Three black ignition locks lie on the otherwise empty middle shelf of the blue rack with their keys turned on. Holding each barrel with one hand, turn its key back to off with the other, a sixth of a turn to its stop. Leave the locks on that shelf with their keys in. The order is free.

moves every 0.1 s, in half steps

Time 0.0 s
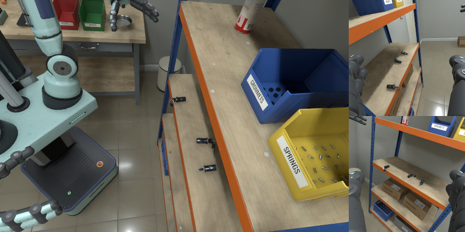C554 R439620285576514563565480426152t500408677i515590678m485590678e328561287 L477611445550525417413511451152t500592677i515409678m485409678e389555442

hold
R500504500 L500504500
R500518500e500518500 L500518500e500518500
R500534500e500536500 L500534500e500536500
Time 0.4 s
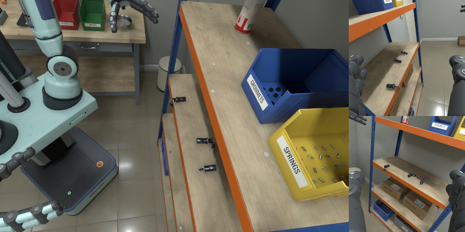C554 R439623285576514563565480426152t500408677i515590678m485590678e328562287 L477613445550525417413511451152t500592677i515409678m485409678e390556442

R500548500e502546499 L500546500e500546500
R500554500e505546496 L500554500e503544503
R500550500e503544497 L500550500e503544503
R500542500e500544500 L500544500e500542500
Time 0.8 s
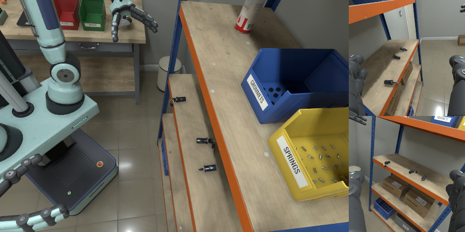C554 R439633285576514563565480426152t500408677i515590678m485590678e329571286 L477624445550524417413511451152t500592677i515409678m485409678e390565443

R500540500e498542501 L500542500e500542500
R500542500e500542500 L500542500e500542500
R500538500e498542501 L500538500e497542499
R500528500e494540507 L500528500e494542496
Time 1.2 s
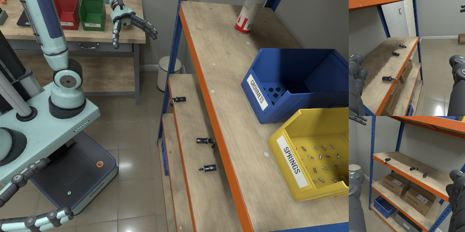C554 R439642285576514563565480426152t500408677i515590678m485590678e329580286 L477632445550525417413511451152t500592677i515409678m485409678e390574443

hold
R500502500
hold
hold
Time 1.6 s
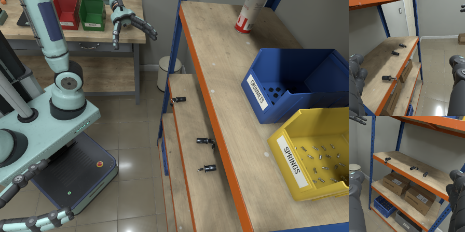C554 R439642285576514563565480426152t500408677i515590678m485590678e328583287 L477633445550525417413511451152t500592677i515409678m485409678e389577442

hold
hold
R504508509504500505500t500503500i500497500m500497500 L509506501502500506500t500496500i500504500m500504500
R509516520509498511500t500507500i500493500m500493500 L519514499505500511500t500493500i500507500m500507500
R515526535515498520500t500510500i500491500m500491500 L532522498510498518500t500490500i500510500m500510500
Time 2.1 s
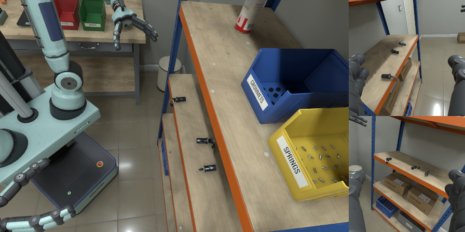C554 R439644287575515564566485426152t500412677i515586679m485586679e329583287 L478634445549528417413509452151t500588677i515414678m485414678e391577442

R519530546517498525500t500510500i500490500m500490500 L540528496513496525500t500490500i500510500m500510500
R522532552520498526500t500509500i500490500m500490500 L543530495514496529500t500491500i500510500m500510500
R524530551520498526500t500507500i500489500m500489500 L543534495515496531500t500493500i500510500m500510500
R525528550520498526500t500506499i500490499m500490499 L544536492517494530500t500494500i500510500m500510500
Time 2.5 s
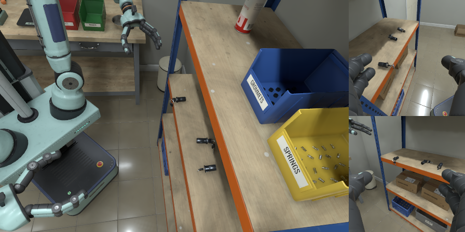C554 R444650297571520567567507426127t500424677i515573679m485573679e333583286 L487641444543545422413496450127t500576677i515427678m485427678e398576441

R524526553520498526500t500506499i500490499m500490499 L544536490517494530500t500494500i500511500m500511500
R525524554519498525500t500506500i500490500m500490500 L540536487518492532500t500493500i500511500m500511500
R527524554519498525500t500507500i500489500m500489500 L540536487518490532500t500493500i500511500m500511500
R527522554517498525500t500508500i500488500m500488500 L539538484518488532500t500492500i500511500m500511500
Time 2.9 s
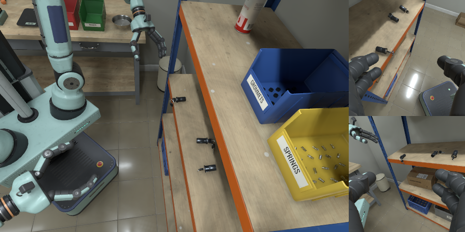C554 R449656308566523572565530430107t500431677i515561678m485561678e339584285 L496649442534563430419482444105t500568677i515440678m485440678e405576440

R528520556517500525500t500509500i500488500m500488500 L538538482517488530500t500492500i500511500m500511500
R530518557519500525500t500509500i500489500m500489500 L533540480515486531500t500492500i500511500m500511500
R530518557520500526500t500509500i500489500m500489500 L530540479516484528500t500491500i500512500m500512500
R530516557520500526500t500509500i500488500m500488500 L528540475516482528500t500491500i500512500m500512500
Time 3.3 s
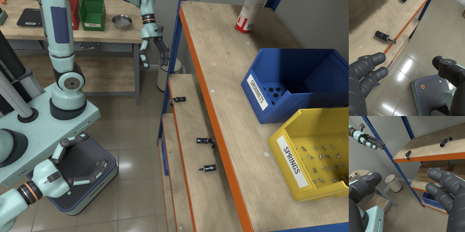C554 R455660320561525575558551436082t500442677i515547678m485547678e347585284 L503658438525576440430472435082t500558677i515453678m485453678e411576441

R530514557519500525500t500509500i500488500m500488500 L528540473515482526500t500491500i500512500m500512500
R533512558517502525500t500509500i500488500m500488500 L526538474516480523500t500491500i500512500m500512500
R533512558517502525500t500510500i500490500m500495500 L522538471516478522500t500490500i500506500m500506500
R533510558519502525500t500511500i500495500m500495500 L518536471517476519500t500489500i500506500m500506500
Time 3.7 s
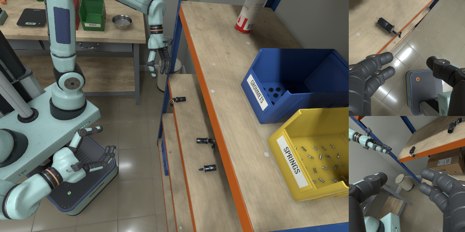C554 R461663333556526578546569444057t500453677i515533678m485534678e356586285 L508667433517586452445468423058t500547677i515466678m485466678e416577442

R535510557519502525500t500511500i500497500m500496500 L518536471516476517500t500489500i500504500m500504500
R535510557517502525500t500511500 L517534469515474515500t500489500
R535508557517502525500t500503499i500496499 L515532470515472511500t500496499i500504499m500504499
R535506557519504525500t500510497i500491498m500490498 L515530470516470506500t500490497i500508498m500508498
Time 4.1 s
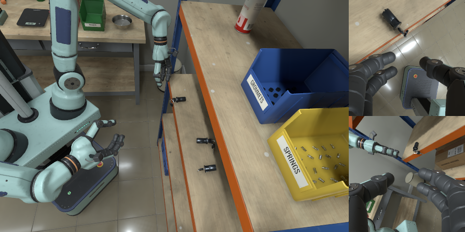C554 R469665345552526581531583454042t500465677i515530678m485530678e366588288 L512674427515593465464472411042t500535677i515470678m485470678e419578442

R535506557519504525500t500502500i500500501m500499500 L515528470515468505500t500497500i500500499m500500499
R535506557517504525500t500503500i500499500m500498500 L516526471514468503500t500495500i500502500m500502500
R535504557517504525500t500499502i500504501m500504501 L517524473515466500500t500501501i500496501m500496501
R536502554517504525500t500500501 L518522475516466496500
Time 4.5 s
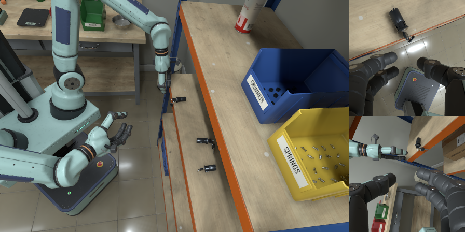C554 R476666357550525583513593465036t500469676i515527678m485527678e375590292 L516680421519596480487482403034t500530676i515473678m485473678e421578441

R535502552518506527500 L518518477517466493500e509500485
R534504549517506525500 L523514482514468492500
R532502545516506523500i500501500 L522514484513470490500
R531502541515506524500 L524512485512470488500
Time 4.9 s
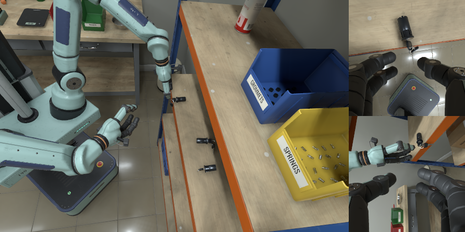C554 R483666368548524585494597476038t500469677i515529678m485529678e383592297 L520684418527596495508493401037t500531676i515471678m485471678e424578440

R531502541515506524500 L528510490514470487500
R530502540515506526500 L534506492512474488500
R534502540517508530500 L540504496507482491500
R533502538517508530500 L539502499504490494500
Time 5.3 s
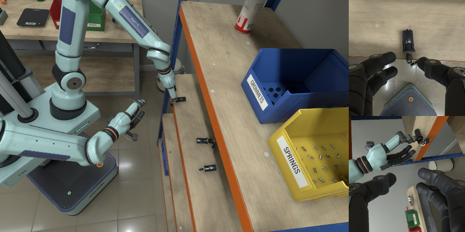C554 R489667377547524585473596488038t500469677i515530678m485529678e390594302 L528685416533594508526500403038t500531676i515471678m485471678e431582444

R527504532516508528500 L529502501
R520504522515508524500 L518502501
R514500513510506518500
R509500507505504513500 L503498501
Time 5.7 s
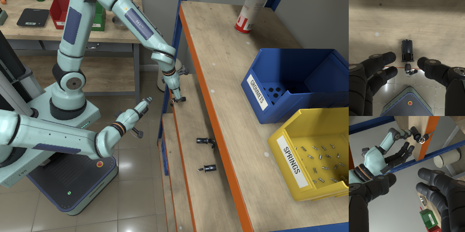C554 R494667382546524585456590498038t500469677i515530678m485529678e394596306 L532686417534594510527500404038t500531676i515471678m485471678e436584447

hold
L500500500
hold
hold
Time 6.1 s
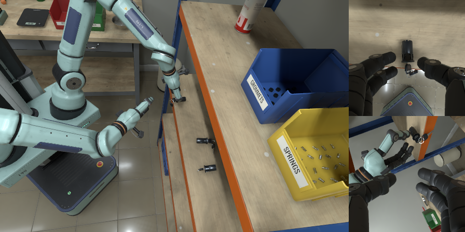C554 R495668383547525585454589500038t500469677i515530678m485529678e394596307 L532686417534593510527500404038t500531676i515471678m485471678e436584447

L505504502499500503500t500499500i500501500m500501500
L512508503499500507500t500498500
L522514506496500510500t500495499i500504499m500504499
L526518506495500515500t500499500i500501500m500501500
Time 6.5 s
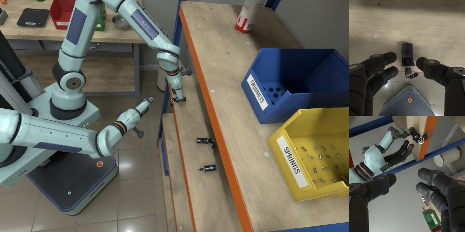C554 R495668382547525585454589500038t500469677i515530678m485529678e394596307 L535688418529595508527500404033t500528676i515473678m485473678e441587450

L525522507496500517500t500501500e557542532
L521524504496500517500i500499501m500499501e556542529
L517524504495498515500e546536522
L512520502497498512500t500499500i500501500m500501500e537530515
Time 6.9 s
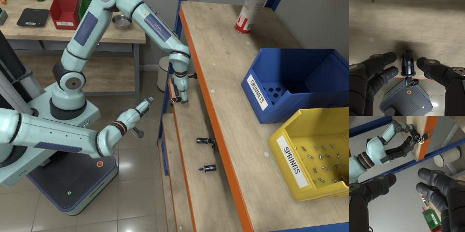C554 R495668383547525585454589500038t500469677i515530678m485529678e394596307 L539693419517598505528500404035t500530676i515472678m485472678e452595456

L505516502498500510500t500496501i500505500m500505500
L503512501498500505500i500506500m500506500
L500506500499500503500t500495500i500505500m500505500
L499502498t500494500i500506500m500506500
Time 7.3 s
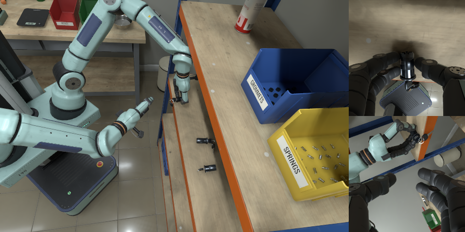C554 R495668383547525585454589500038t500469677i515530678m485529678e394596307 L539695419514599504528500404025t500525677i515477678m485477678e456599457

Lt500494500i500506500m500506500
Lt500499500i500501500m500501500
Lt500489496i500508497m500508497
Lt500479491i500515494m500515494
Lt500472487i500521491m500521491
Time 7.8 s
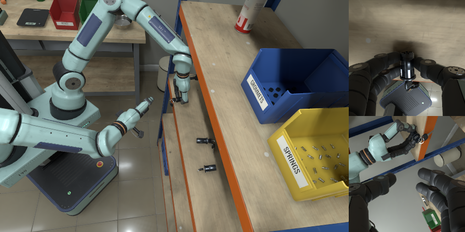C554 R495668383547525585454589500038t500469677i515530678m485529678e394596307 L539695419514599504528500404020t500523677i515479678m485479678e456599457

L500500500t500474487
Lt500473488i500522491m500522491
Rt500503500i500497500m500497500 L496494500499500498500t500474488
Rt500505499i500497499m500497499 L488484498500500496500
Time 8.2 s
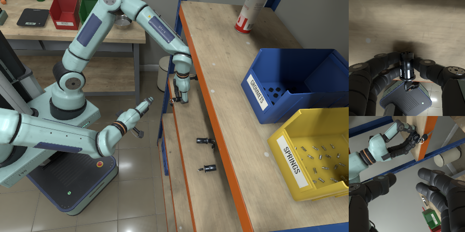C554 R495668383547525585454589500037t500469677i515529678m485529678e394596307 L539695419514599504528500404019t500522676i515480678m485479678e455598457

R501500502t500501500i500499500m500499500 L477472497500496489500
R502502506499500498500t500502500i500499500m500499500 L466460497497492484500
R503502507t500500501i500501500m500500501 L457456496493488483500
R504502509499500498500t500502500i500499500m500499500 L455464497489482483500
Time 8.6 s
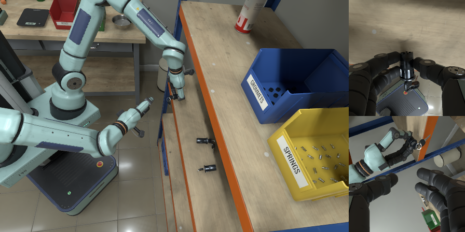C554 R495668384547525585454589499033t500472677i515527678m485527678e395597307 L533688418524597503532495406019t500522676i515480678m485479678e442588452

R507502510499500498500t500500499 L456478499483478485500
R509502511498500496500t500500499 L458484503479474485500
R510502513t500499500e510504513 L458484505475470487500e414464441
R511504515499500498500e513506516 L457484507471466488500e419474458
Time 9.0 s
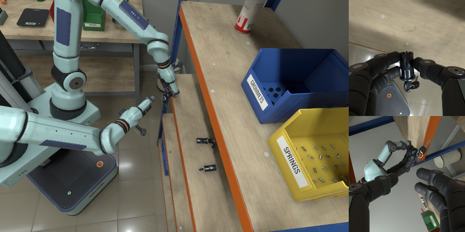C554 R497668386547524585456590498032t500472676i515527678m485526678e396598309 L524684418535594495547478415019t500522676i515480678m485479678e423578438

R515506520499500498500 L457484507467464488500e426482473
R517508521 L462484512465462489500e429488482
R519508525499500498500 L469484509462460492500
R521508528499500498500 L478486509458460494500
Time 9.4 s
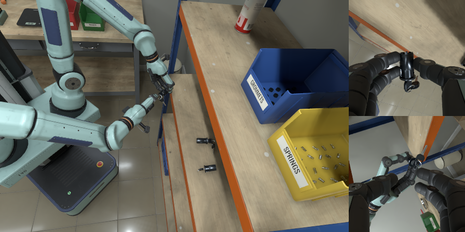C554 R500670390547524585457590498032t500472676i515527678m485526678e400600312 L517680419546587483565454439019t500522676i515480678m485479678e408575433

R521508528499500498500 L489486509459464496500
R519508525 L496486506464468496500
R515506520 L503488503471476499500
R513504514 L505490502480484500500
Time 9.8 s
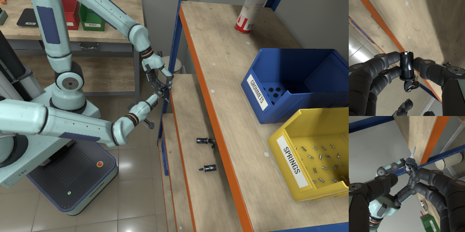C554 R504672396547524585458591497032t500472676i515527678m485526678e403602315 L516677421554580473574440469019t500522676i515480678m485479678e403575437

R508502508 L504494500487490499500
hold
hold
hold
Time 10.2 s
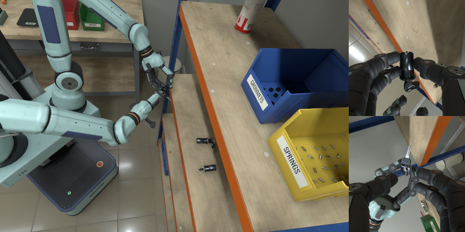C554 R505672397547524585458591498032t500472676i515527678m485526678e404603316 L516676421555578471575438476019t500522676i515480678m485479678e402576438

R500500500
R502500504t500501500i500499500m500499500
R505502513t500503500m500498500
R510504524499500498500t500500501i500501500m500500501
R517508536499498498500t500499500i500500501m500501500
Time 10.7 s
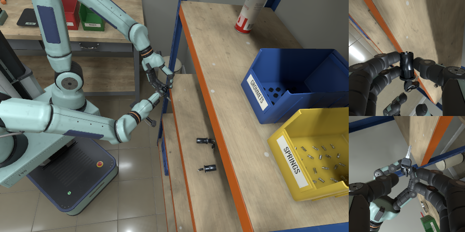C554 R506672399547524585458591497030t500473677i515526678m485525678e405604317 L516676421555578471575438476019t500522676i515480678m485479678e402576438

R522510541499498498500t500499500m500501500
R521512539m500500499
R516510532499500498500t500503500i500498500m500497500
R512506523t500505500i500494500m500495500
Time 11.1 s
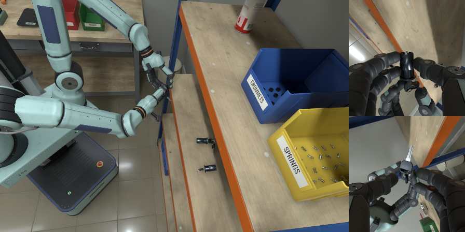C554 R510674407546524585459591496030t500473677i515526679m485526678e410608322 L516676421555578471575438476019t500522676i515480678m485479678e402576438

R509504516t500505500
Rt500503499i500496499m500498499
Rt500501500m500499500
Rt500503499i500497499m500498500
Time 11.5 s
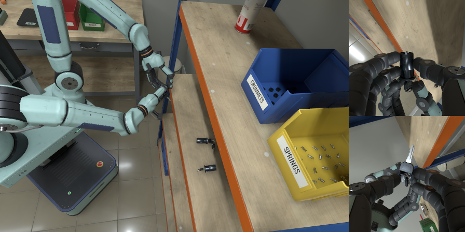C554 R511675410546524585460591496021t500478676i515520678m485522678e411609324 L516676421555578471575438476019t500522676i515480678m485479678e402576438

Rt500509497i500492498m500493498
Rt500501500i500499500m500499500
Rt500502501i500498501m500497501
Rt500501502i500498501m500498501
Rm500496501
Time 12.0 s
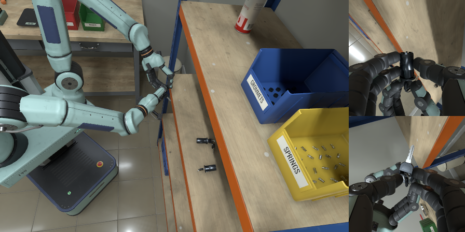C554 R512675409546524585460591496012t500482676i515517678m485517678e411609324 L516676421555578471575438476019t500522676i515480678m485479678e402576438

Rt500504500i500495500m500495500
Rt500505500i500495500m500495500
Rt500505500m500494500
Rt500505500i500495500m500495500
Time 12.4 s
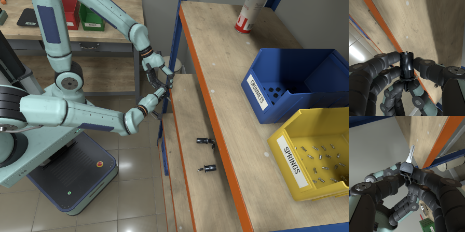C554 R512675409546524585460591496003t500487677i515512678m485512678e411609324 L516676421555578471575438476019t500522676i515480678m485479678e402576438

Rt500499500i500500499m500498500
Rt500510495i500492496m500493496
Rt500520490i500485493m500485493
Rt500527485i500480490m500481490
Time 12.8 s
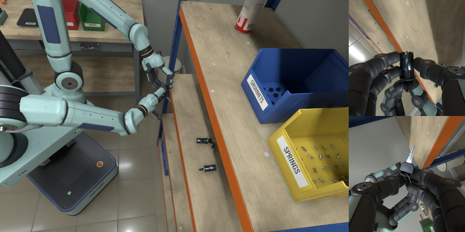C554 R512675409546524585460591496000t500488676i515510677m485510678e411609324 L516676421555578471575438476019t500522676i515480678m485479678e402576438

Rt500525486i500480491
Rm500481491
Rt500524487
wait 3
R498498501 Lt500477491i500520492m500520492
R498496501 Lt500490496i500509497m500509497
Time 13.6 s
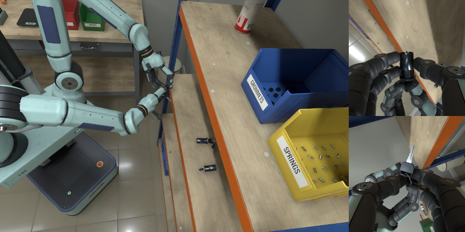C554 R512675410546524585459591496000t500489676i515510677m485510677e411609324 L516676421555578471575438476019t500522676i515480678m485479678e402576438

Lt500501500i500500501m500500501
R497496499501500502500 Li500499500m500499500
R497498499509504516500
R498498501520508531500 Lt500500499i500499499m500499499
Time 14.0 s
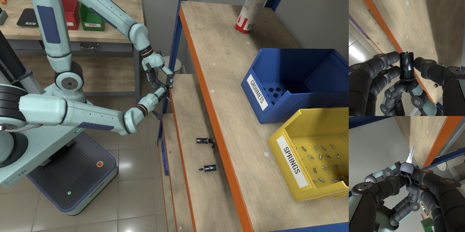C554 R511675410546524585455589499000t500489676i515510677m485510677e410608324 L516676421555578471575438476023t500524676i515478679m485477679e402576438

R498498501528514547500 Lt500501500i500498500m500499500
R499498498534518560500 Lt500506500i500494500m500494500
R499498498536518565500 Lt500507501m500494500
R500498500538518564500 Lt500505500m500496499
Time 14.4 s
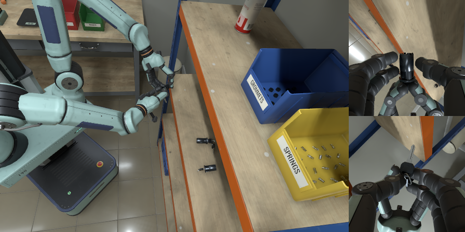C554 R511674410546524585426563523000t500489676i515510677m485510677e410608325 L516676421555578471575438476033t500528676i515473678m485473678e402576438

R498498501534516560500e498498512 Lt500501500m500499500
R498498501532514554500
R498498501525512544500
R500500500519510535500
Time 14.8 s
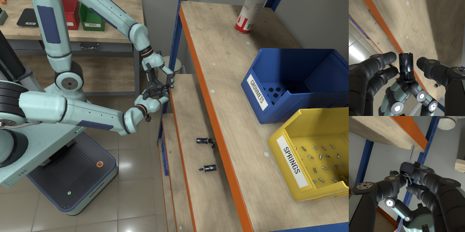C554 R511674410546524586412523541000t500489676i515510677m485510677e410608326 L516676421555578471575438476035t500530676i515472678m485472678e402576438

R500500500511506521500
hold
hold
L496498502503498501500t500499500i500503500m500502500
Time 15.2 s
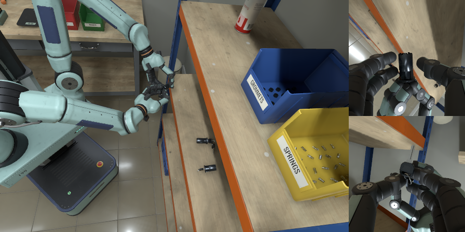C554 R511674410546524585411512544000t500489676i515510677m485510677e410608326 L516676421555578471575438476035t500530676i515472678m485472678e402576438

L493494505506496504500t500495500i500505500m500505500
L493494505506496504500i500506500m500506500
L494494502505496502500t500495500i500506500m500506500
Lt500495500i500506500m500506500
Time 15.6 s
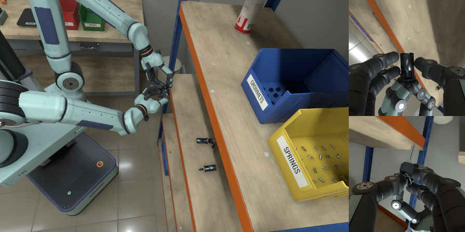C554 R511674410546524585411512544000t500489676i515510677m485510677e410608326 L515675422554580475577441476025t500525676i515477678m485477678e401575434

Lt500495500i500506500m500506500
L500500500t500501500i500506499m500501499
R500500500498500496500 Lt500495498i500504498m500505498
R500498500494496485500 Lt500485494i500510496m500513495
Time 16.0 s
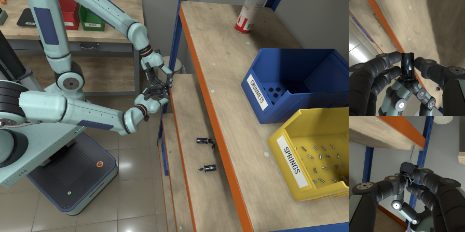C554 R511674410546524585411513544000t500489676i515510677m485510677e410608326 L515675422554580476577441476021t500524677i515482678m485479679e400575434

R500498500486492471500 Lt500474489i500516493m500520492
R500500500475488452500 Lt500472488i500519492m500522491
R500500500467486438500 Li500519492
R500500500463484433500 Lt500474488m500522491
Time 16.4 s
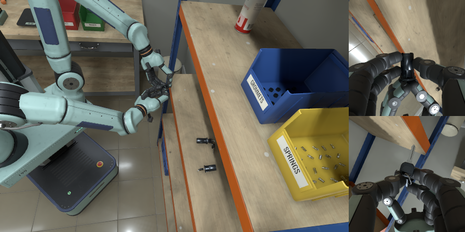C554 R511674410547523585418547533000t500489676i515510677m485510677e410608325 L515675422554580476577441476018t500521676i515483677m485479678e401575434

R502500499462482431500
R503500501463482429500
R503500501464482430500
R501500502467484438500
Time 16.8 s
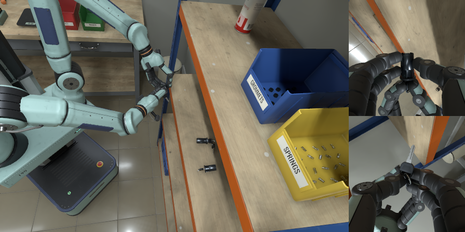C554 R511674410547521586450586506000t500489676i515510677m485510677e411609324 L515675422555580476577441476018t500521676i515483677m485479678e401575434

R501500502472486444500e504504500
R501500502479488457500
R501500502484492468500
R503500501490496482500
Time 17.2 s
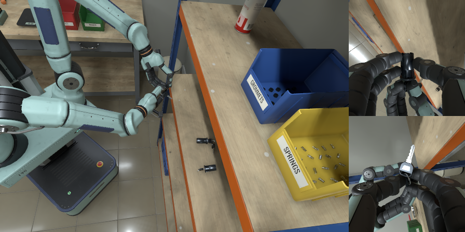C554 R511675410546520586481597487000t500489676i515510677m485510677e411609323 L515675422555580476577441476018t500521676i515483677m485479678e401575434

R501498502
hold
hold
R502500504t500518491i500485494m500485494
Rt500506497i500495498m500495498
